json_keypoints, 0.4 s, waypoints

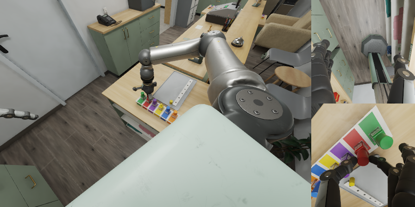R 500 -284 970, 8 -3 -100, 95 -29 8, 21, tips 0 -21 145, 23 77 145, 0 18 146, -23 80 145. L 491 269 1254, 0 0 -100, 0 -100 0, 126, tips 0 76 145, 23 -74 147, 0 -74 147, -23 -74 147. Base. Head -38 57. Camera 111 -43 1574, 43 -34 -84, -62 -79 0
{"right": {"points": [490.7, -280.3, 1089.7, 480.2, -278.0, 968.4, 519.5, -290.1, 971.8], "thumb": [0.0, -20.5, 144.7], "index": [23.0, 77.5, 144.9], "middle": [0.0, 18.4, 146.5], "ring": [-23.0, 79.9, 144.6]}, "left": {"points": [491.4, 268.8, 1373.6, 491.1, 195.7, 1253.6, 491.1, 341.8, 1253.6], "thumb": [0.0, 75.7, 144.9], "index": [23.0, -74.0, 146.6], "middle": [0.0, -74.0, 146.6], "ring": [-23.0, -74.0, 146.6]}, "base": [0.0, 0.0, 0.000], "head": [-0.663, 0.994]}

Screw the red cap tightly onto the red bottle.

{"right": {"points": [490.4, -283.7, 1091.7, 476.2, -284.7, 970.1, 524.5, -282.8, 974.1], "thumb": [0.0, -25.8, 144.7], "index": [23.0, 83.0, 141.9], "middle": [0.0, 23.5, 146.5], "ring": [-23.0, 84.4, 141.6]}, "left": {"points": [491.2, 268.6, 1373.6, 491.0, 195.7, 1253.5, 491.0, 341.8, 1253.6]}, "base": [-0.1, -0.1, 0.000]}
